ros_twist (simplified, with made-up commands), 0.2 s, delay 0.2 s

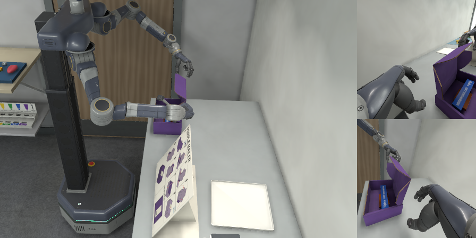R 538 -221 1003, -15 44 -89, 68 70 24, 54, tips 15 12 125, 23 81 125, 6 81 125, -10 40 67, -21 39 60. L 555 203 1003, -2 -55 -83, -89 40 -24, 55, tips 15 -12 124, 24 -81 125, 7 -82 126, -10 -40 66, -21 -39 59. Base. Camera 498 -1583 2001, 2 80 -60, 100 1 4

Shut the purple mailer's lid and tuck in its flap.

right_twist: {linear: {x: 0.111, y: 0.121, z: -0.010}, angular: {x: 0.21, y: 0.45, z: -0.46}}
right_gripper: {position: 0.054}
right_thumb: {thumb_x: 0.000, thumb_y: 0.000, thumb_z: 0.000}
right_index: {index_x: 0.000, index_y: 0.000, index_z: 0.000}
right_middle: {middle_x: 0.000, middle_y: 0.000, middle_z: 0.000}
right_ring: {ring_x: 0.000, ring_y: 0.000, ring_z: 0.000}
right_little: {little_x: 0.000, little_y: 0.000, little_z: 0.000}
left_twist: {linear: {x: 0.066, y: -0.063, z: -0.006}, angular: {x: -0.09, y: 0.23, z: -0.15}}
left_gripper: {position: 0.055}
left_thumb: {thumb_x: 0.000, thumb_y: 0.000, thumb_z: 0.000}
left_index: {index_x: 0.000, index_y: 0.000, index_z: 0.000}
left_middle: {middle_x: 0.000, middle_y: 0.000, middle_z: 0.000}
left_ring: {ring_x: 0.000, ring_y: 0.000, ring_z: 0.000}
left_little: {little_x: 0.000, little_y: 0.000, little_z: 0.000}
cmd_vel: {linear: {x: 0.000, y: 0.000}, angular: {z: 0.00}}
